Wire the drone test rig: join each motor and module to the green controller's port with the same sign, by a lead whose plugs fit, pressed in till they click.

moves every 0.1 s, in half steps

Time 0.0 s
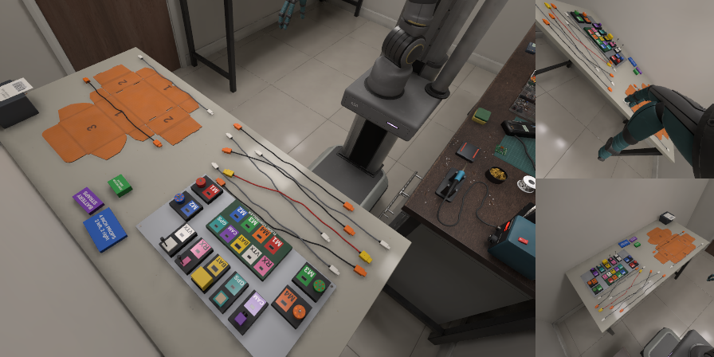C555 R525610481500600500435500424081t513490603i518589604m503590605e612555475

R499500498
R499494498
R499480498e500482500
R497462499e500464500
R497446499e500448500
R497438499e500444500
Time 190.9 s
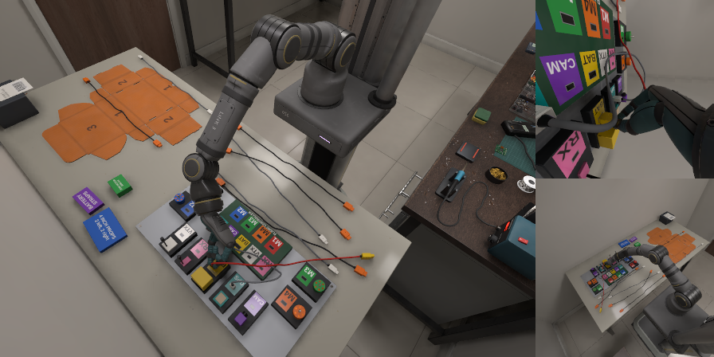C555 R477660301469573439581487443000t513532605i513547606m505536562e508580391

Rt500500499i501493498
Ri501493498
Rt501512496i502490496m500500499
Rt502522493i503484493m500500497
Rt502528489i504478488
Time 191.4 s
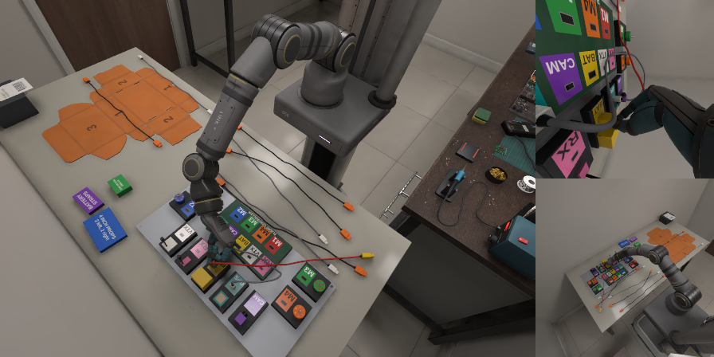C555 R477660301469573439581487443000t513532605i514544606m505536561e508579391

R501504502t502526489m500500497
R500510500499500498500m500500497
R499518503498498496500
R498524501498496494500m500500497
R496530502498494494500
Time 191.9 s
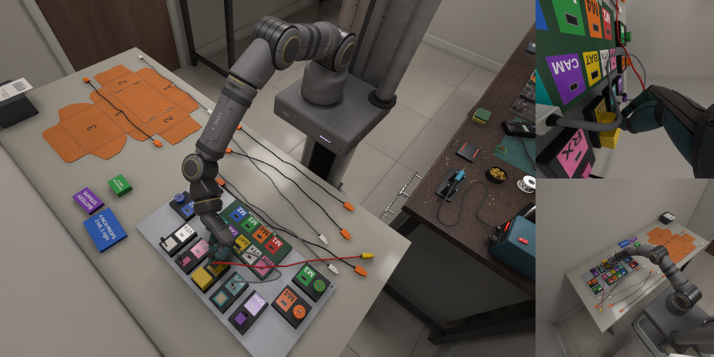C555 R477661301470573438581485443000t513533605i514545606m505536557e507581391

R496530502496494495500m500500497
R496532502i505475488
R496532500m500501498
hold
Rm500501499
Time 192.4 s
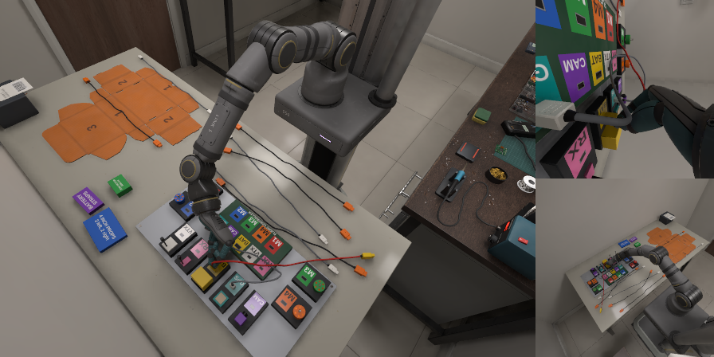C555 R477661301473571435582482446000t512534605i514545606m505537553e505583391

hold
hold
R497514499
R498500501
R498498501t502517493i503482492m500500502
R498498501t501503497i501496497m500499506
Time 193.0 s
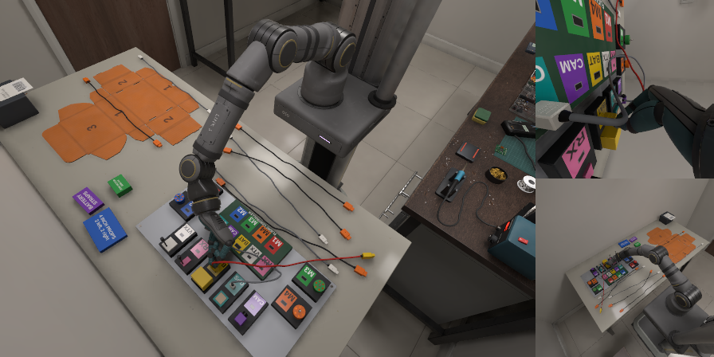C555 R477661301473572436582482446000t513533605i514545606m505537554e506582392

R498500501t500494499i499506499
Rt500492500i498507499m500500505
Rt500491500i499507499m500500505
Rt500493501m500499503
Rt500498500i500501500m500500502
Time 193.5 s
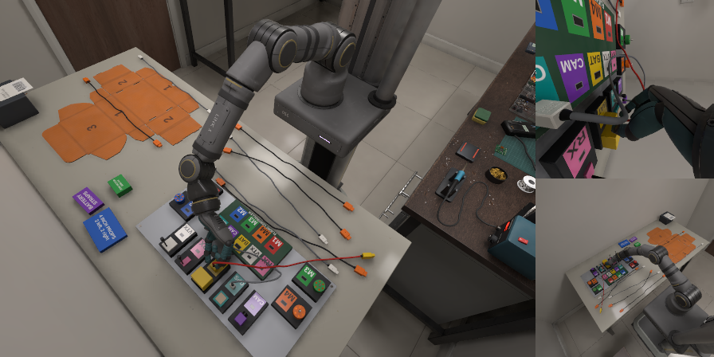C555 R477661301473572436582483446008t512524604i513553605m505536562e506582392

Rt500501500
R502494504i500499501
R502490510
R505482515
R508476523501498497500
R517458539
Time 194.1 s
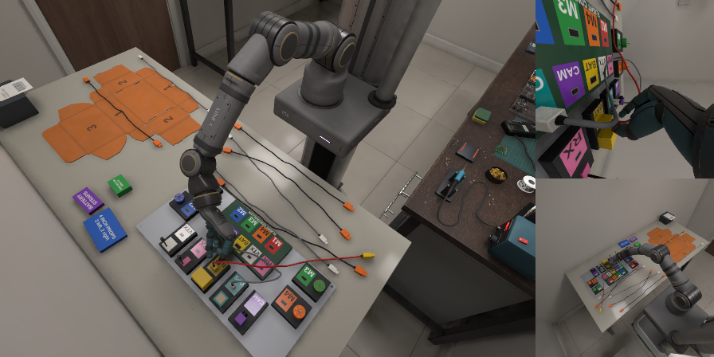C555 R478658304474572436582482446006t513526604i513553606m505537562e506579393

R526440554
R542422571507500495500
R555416576512502488500
R570422570519506474500
R577434556525512463500
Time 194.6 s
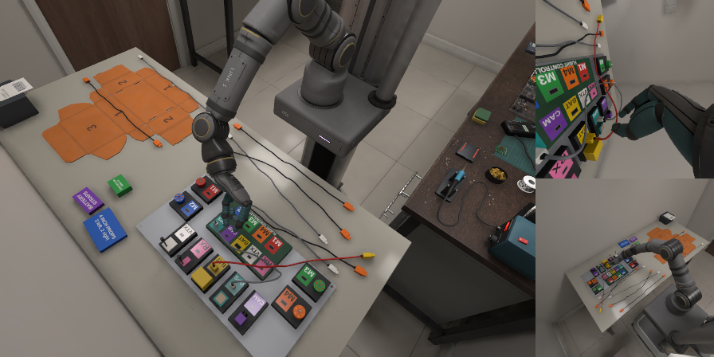C555 R488643318479579442580479443006t513526604i513553606m505537562e514561402

R582452539530518454500
R583466525533522451500
R586478513533524446500
R587488504533526446500
R589496499531528445500
